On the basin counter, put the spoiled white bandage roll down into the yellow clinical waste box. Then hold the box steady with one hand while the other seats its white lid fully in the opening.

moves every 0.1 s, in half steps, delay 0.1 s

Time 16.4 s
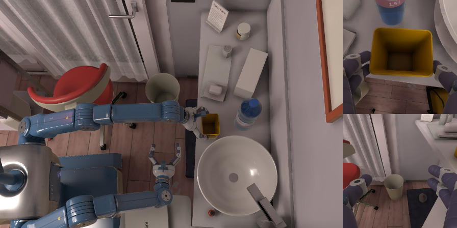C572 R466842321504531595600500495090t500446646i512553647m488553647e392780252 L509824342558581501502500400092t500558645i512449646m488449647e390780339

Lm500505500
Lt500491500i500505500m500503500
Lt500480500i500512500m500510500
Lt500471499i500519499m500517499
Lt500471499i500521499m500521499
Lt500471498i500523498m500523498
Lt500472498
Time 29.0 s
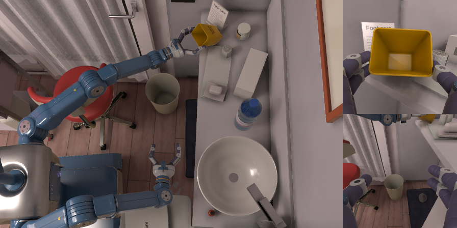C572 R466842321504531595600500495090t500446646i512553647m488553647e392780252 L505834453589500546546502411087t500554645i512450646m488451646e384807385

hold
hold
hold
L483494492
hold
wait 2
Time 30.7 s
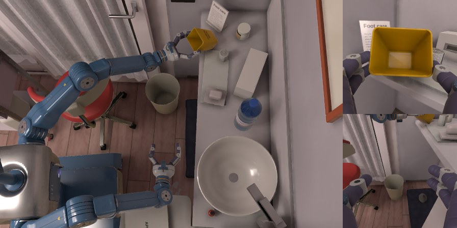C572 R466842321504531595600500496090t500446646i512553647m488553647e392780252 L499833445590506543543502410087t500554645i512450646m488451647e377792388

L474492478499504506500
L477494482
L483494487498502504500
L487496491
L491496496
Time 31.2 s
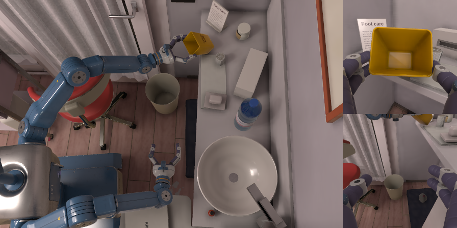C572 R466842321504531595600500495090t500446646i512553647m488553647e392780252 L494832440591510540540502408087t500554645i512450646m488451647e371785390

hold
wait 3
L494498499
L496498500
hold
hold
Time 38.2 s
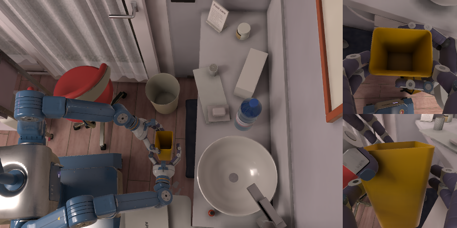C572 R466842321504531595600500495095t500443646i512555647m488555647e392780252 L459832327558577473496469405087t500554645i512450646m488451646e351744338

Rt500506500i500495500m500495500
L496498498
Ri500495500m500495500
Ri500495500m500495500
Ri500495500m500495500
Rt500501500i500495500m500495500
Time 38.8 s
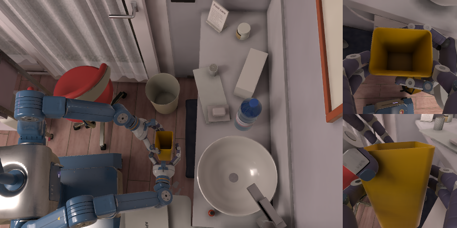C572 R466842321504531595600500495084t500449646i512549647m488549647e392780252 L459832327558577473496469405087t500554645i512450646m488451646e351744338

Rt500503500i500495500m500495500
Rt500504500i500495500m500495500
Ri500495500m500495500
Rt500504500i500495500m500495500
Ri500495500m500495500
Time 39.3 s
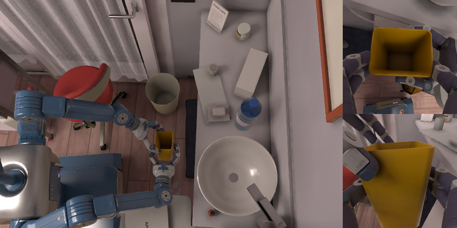C572 R466842321504531595600500495074t500452646i512543647m488543647e392780252 L459832327558577473496469405087t500554645i512450646m488451646e351744338

Rt500504500i500495500m500495500
Ri500495500m500495500
Rt500499500i500495500m500495500
Ri500501500m500499500
Rt500510499i500493499m500494499
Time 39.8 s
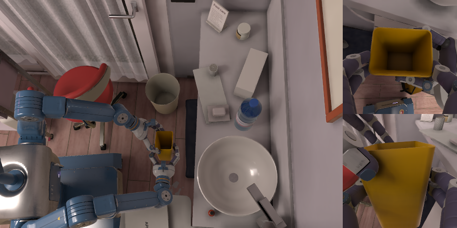C572 R466842321504531595600500495067t500454646i512538647m488537647e392780252 L459832327558577473496469405087t500554645i512450646m488451646e351744338

Rt500523497i500485498m500486498
Rt500532493i500477495m500478495
hold
Rt500531493i500476495m500476495
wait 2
Lt500484500i500513500m500513500
Lt500499500i500501500m500501500
Lt500502500i500498500m500498500
Lt500504500i500496500m500496500
Lt500507500i500491500m500490500
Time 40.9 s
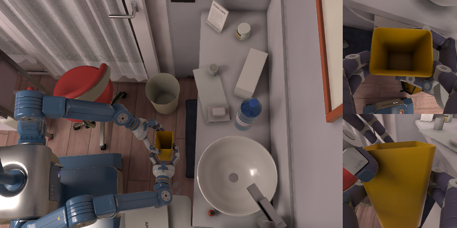C572 R466842321504531595600500495063t500457645i512537646m488536646e392780252 L459832327558577473496469405093t500558645i512447646m488448647e351744338

Lt500508500i500491500m500490500
Lt500504500m500493500
Lt500500501i500498500
Lt500498500
hold
Lt500499500
hold
L496494500
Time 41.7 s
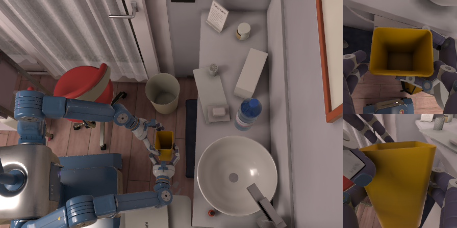C572 R466842321504531595600500495063t500457645i512537646m488536646e392780252 L459832327558577473496469405105t500562645i512439646m488440647e351744338

L496484505
L499466513501500497500
L501446523500498496500
L507440541496494493500
L523454566490488492500
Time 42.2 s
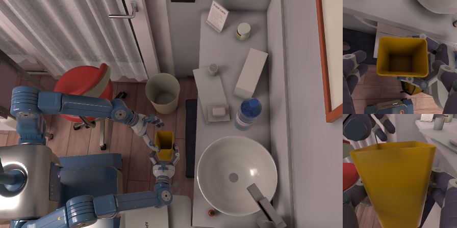C572 R466842321504531595600500495063t500457645i512537646m488536646e392780252 L460823331560575473496469405105t500562646i512439646m488440647e348743341

L536478584486484492500
L543492591489482493500
L546494592495480492500
L545494590499480491500
R493494500 L543494591504482491500
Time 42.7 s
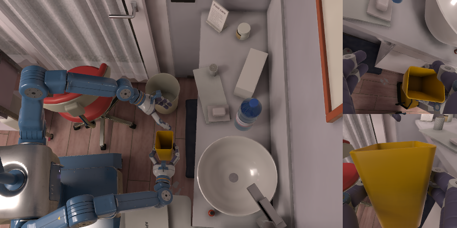C572 R466842321504531595600500495063t500457645i512537646m488536646e392780252 L471819353569569475507460409105t500562646i512439646m488440647e350747361

R494492502504498500500 L543496591508482490500
R494490506509496499500 L544498588511482491500
R494486506513494501500 L547500586514482491500
R494482506517492501500 L549502585516482492500
R494478506519492500500 L550508582519482493500
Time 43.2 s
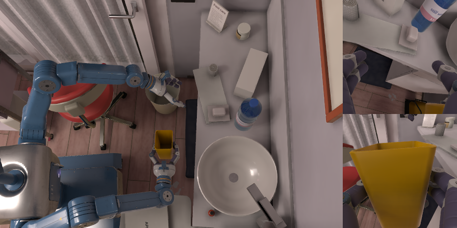C572 R466840322501524597600501499063t500457645i512537646m488536646e393781252 L485818377576564491518466408105t500562646i512439646m488440647e358755371

R493478507520492502500 L550512579522484493500
R494476509520492502500 L554518577523484492500
R494478509520492502500 L556522574525486491500
R494480509517492501500 L557526568526486493500
R493482507515492502500 L554530563528488492500
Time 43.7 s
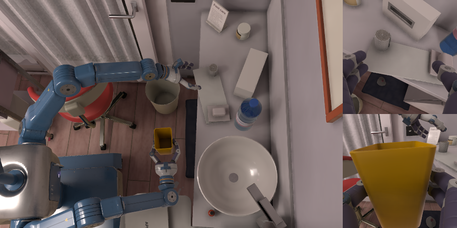C572 R466834324494507600600501506063t500457645i512537646m488536646e396788251 L501823399580559514529483406105t500562646i512439646m488440647e372766371

R493486504513494501500 L550532553528490492500
R492490503 L538528542523492492500
R491494501504498500500 L522518524517496494500
L506508510511498495500
R490496499
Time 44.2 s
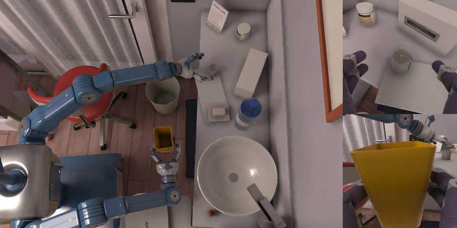C572 R466832325490499600600501510063t500457645i512537646m488536646e398792250 L513830412581550529534499406105t500562646i512439646m488440647e385784370

hold
hold
hold
hold
L489506498501498497500t500496500i500506500m500505500
L493512500502498496500t500488500i500513500m500512500
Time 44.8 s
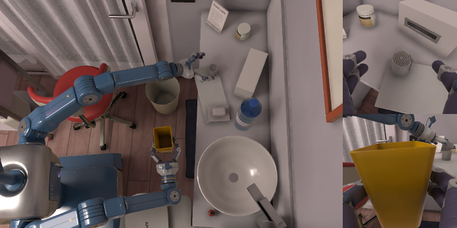C572 R466832325490499600600501510063t500457645i512537646m488536646e398792250 L514830412582549530535500406105t500562646i512439646m488440647e386786369

L498522501503500493500i500513500
L503528501504500491500t500491500i500513500m500512500
L503532501504500491500t500495500i500513500m500512500
R493496500500500500500 L503530501504500491500t500496500i500513500m500512500
L497522499503498493500t500495500i500512500m500512500
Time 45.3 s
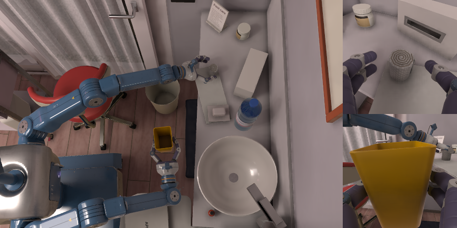C572 R466832325490499600600501510063t500457645i512537646m488536646e398792250 L518837414585543530534500406075t500549646i512458646m488456647e390793369

L492516498501498494500t500492500i500512500m500512500
R490496499 L485506495t500491500i500512500m500512500
L480500494502500499500t500491500i500512500m500512500
Lt500488500i500512500m500512500
Lt500488500i500512500m500512500
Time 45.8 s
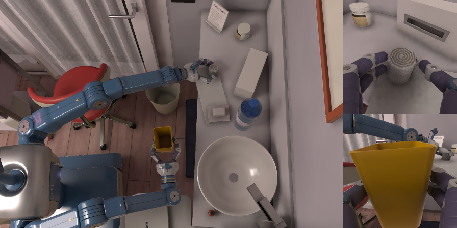C572 R466832325491499600600501509063t500457645i512537646m488536646e398792250 L521840414586540531534500406047t500538646i512475646m488473647e392799369

Lt500488500i500506500m500511500
Lt500487500i500505500m500506500
Lt500487500i500504500m500505500
Lt500495499i500502500m500503499
Lt500495498i500507499m500508498
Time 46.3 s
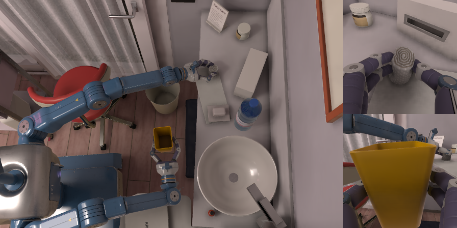C572 R466832325491499600600501509063t500457645i512537646m488536646e398792250 L521840414586540531534500406023t500523646i512483647m488482648e392799369

Lt500491496i500511497m500513496
Lt500488496i500512496m500513496
hold
hold
Lm500508497
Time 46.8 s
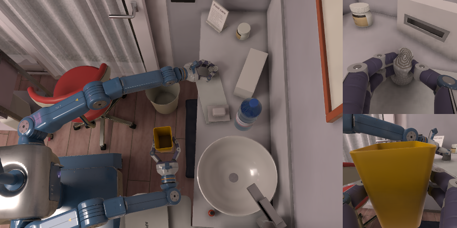C572 R466832325491499600600501509063t500457645i512537646m488536646e398792250 L521840414586540531534500406014t500519645i512489646m488489646e392799369

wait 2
Li500507498
Lt500491497
hold
Lm500508497
hold
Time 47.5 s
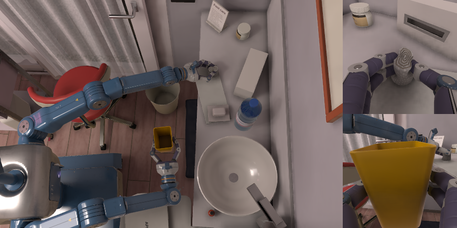C572 R466832325491499600600501509063t500457645i512537646m488536646e398792250 L521841414586540531534500406013t500519645i512489646m488489646e392799369

Li500507497
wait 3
L473500491497498502500
L470472490496498500500
L462442484489496502500
L450430470482496505500
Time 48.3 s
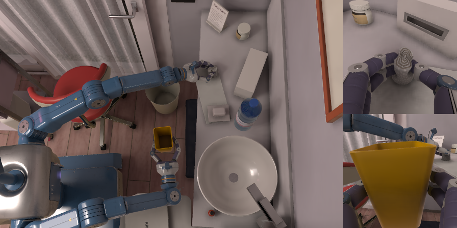C572 R466832325491499600600501509063t500457645i512537646m488536646e398792250 L519839413586541530534498406012t500519645i512489646m488490646e391796369

L444432448478498509500
L440440431477502512500
L443452420479504516500
L445458417482506516500
L446460414484508515500
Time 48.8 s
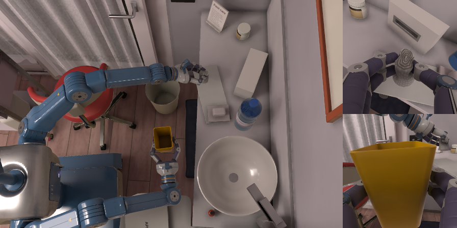C572 R466832325490499600600501510063t500457645i512537646m488536646e398792250 L508823399582553521534483408012t500519645i512489646m488490646e379772367

L446460414485508514500
L446458414488510515500
L447458413492510514500
L449460412494512513500
L449460412494512513500
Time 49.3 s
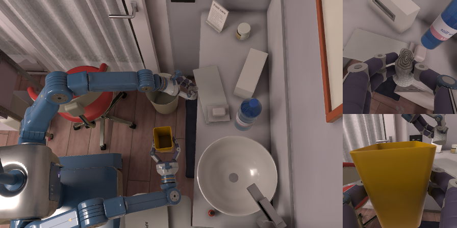C572 R466832325490499600600501510063t500457645i512537646m488536646e398792250 L495813376576565508530477407012t500519645i512489646m488490646e367757360

L449462412497512514500
L449464412500512514500
L446468407501512513500
L446476407504512514500
L444484408507512515500
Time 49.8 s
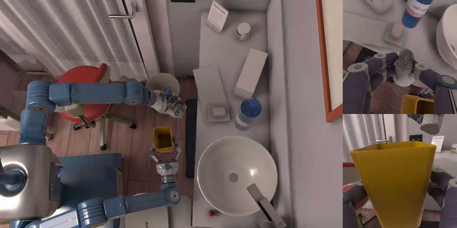C572 R466832325491499600600501510063t500457645i512537646m488536646e398792250 L482804353568573500523479405012t500519645i512489646m488490646e357747346

L445490409510512515500
L450496413511512514500
L454500420513510513500
L464502440511508510500
L477500463506506506500
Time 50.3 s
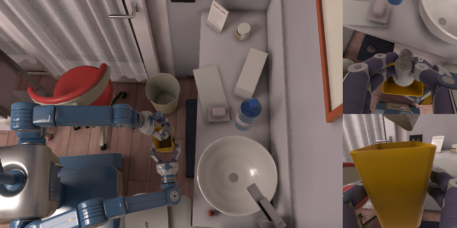C572 R466832325491499600600501510063t500457645i512537646m488536646e398792250 L468803331558581503517491402012t500519645i512489646m488490646e349744326

L487500482502504503500
hold
hold
hold
L497506499
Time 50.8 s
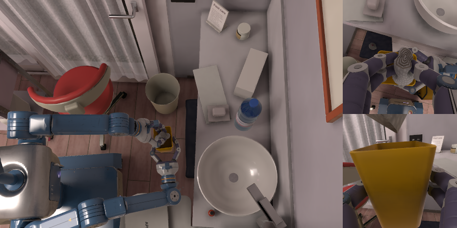C572 R466832325491499600600501509063t500457645i512537646m488536646e398792250 L465803326556583504514495401012t500519645i512489646m488490646e347744321

L500516500
L503526501
L500532500
L497534499
L494534499
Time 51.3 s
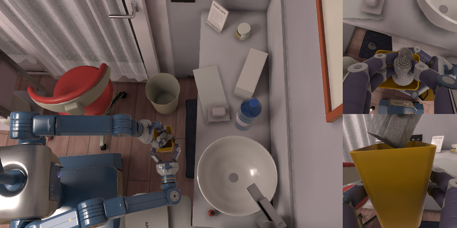C572 R466832325491499600600501509063t500457645i512537646m488536646e398792250 L466809326556583504514495401012t500519645i512489646m488490646e349745321

L492534498
L489534498
L491528496
L491520496
L493510497
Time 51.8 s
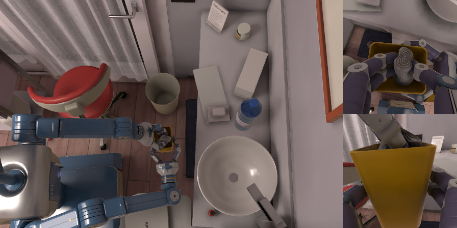C572 R466832325491499600600501509063t500457645i512537646m488536646e398792250 L466818326556583504514495401012t500519645i512489646m488490646e350746320

L494502499
hold
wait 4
L493500497
hold
hold
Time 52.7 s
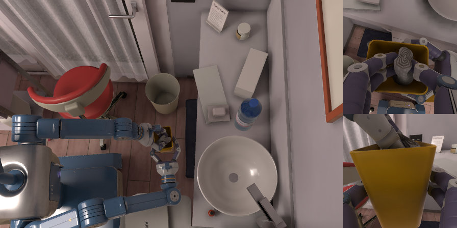C572 R466832325491499600600501509063t500457645i512537646m488536646e398792250 L465820326556583504514495401012t500519645i512489646m488490646e350746319

hold
Lt500492497i500505498m500506498
Lt500497499i500498499m500499499
Lt500503500i500491500m500491500
Lt500505501i500489501m500489501
Li500490501m500490501
Lt500503500m500493500
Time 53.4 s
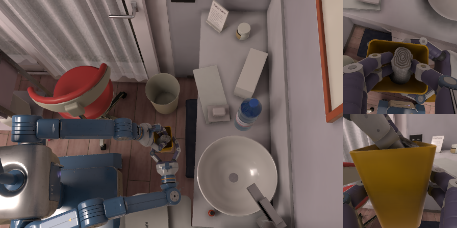C572 R466832325491499600600501509063t500457645i512537646m488536646e398792250 L465820326556583504514495401025t500522645i512481646m488481647e350746319

Lt500501500i500498500m500497500
Lm500499500
hold
L494496499
hold
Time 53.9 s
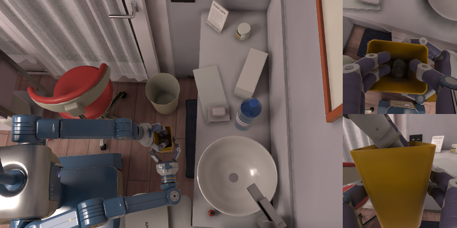C572 R466832325491499600600501509063t500457645i512537646m488536646e398792250 L465820326556583504514495401030t500524645i512477647m488477647e350746319

Lm500501500
L496492498
L496484498
L494474499
L494464499
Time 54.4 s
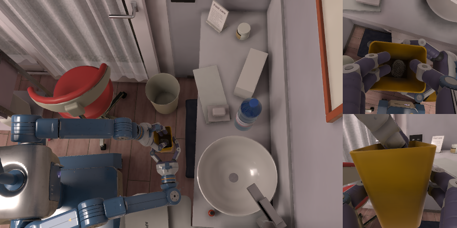C572 R466832325491499600600501509063t500457645i512537646m488536646e398792250 L465817326556583504514495401030t500524645i512477647m488478647e350746319

L494462499
L496468498
L497480499
L497490499
hold
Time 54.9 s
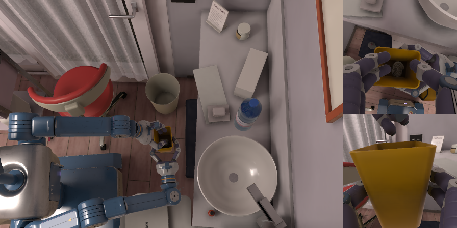C572 R466832325491499600600501509063t500457645i512537646m488536646e398792250 L465810326556583504514495401030t500524645i512477647m488478647e348745320

hold
L506496501
L520494506499504498500
L545492512500508496500
L567488519500510493500
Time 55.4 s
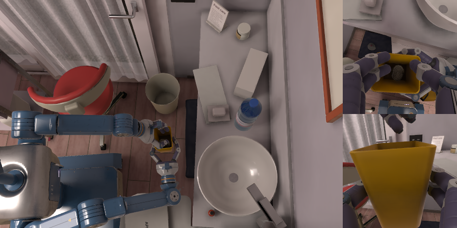C572 R466832325491499600600501509063t500457645i512537646m488536646e398792250 L469809327557582502512494401030t500524645i512477647m488478647e350745322

L582488524499512491500
L588492527497514492500
L589506529498516489500
L586524528497516488500
L576546523497516488500
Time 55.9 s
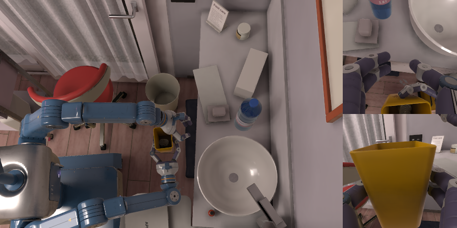C572 R466832325491499600600501509063t500457645i512537646m488536646e398792250 L493809333562578494499493400030t500524645i512477647m488478647e369755334

L564566519498516489500
L553580514496516490500
L542584511495516489500
L532584510496514490500
L524578508497512492500
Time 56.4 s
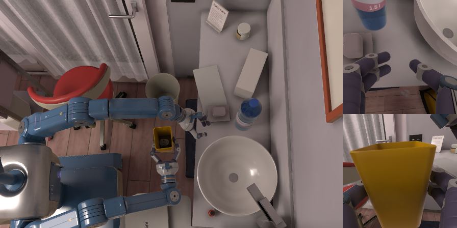C572 R466832325491499600600501509063t500457645i512537646m488536646e398792250 L510828338566573482484490402030t500524645i512477647m488478647e386773342

L512566504
L500556504498502497500
L492542503
L489530502
L489514498
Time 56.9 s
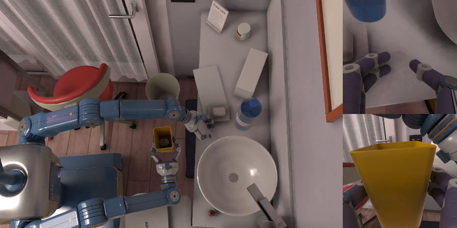C572 R466832325491499600600501509063t500457645i512537646m488536646e398792250 L515844339567571478480489403030t500524645i512477647m488478647e392785345

hold
hold
hold
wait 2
Rt500530494i500475494m500476494 L488500503
L490500506
